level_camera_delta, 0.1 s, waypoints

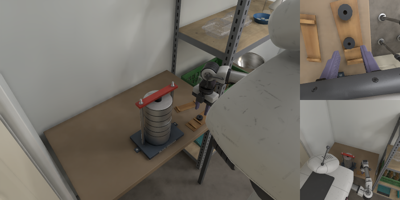R 240 736 718, -1 100 -1, 66 0 -75, 44. Base. Camera 809, -1 68 73, 100 2 0

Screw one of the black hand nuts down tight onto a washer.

R500511501500500499500 B499500500
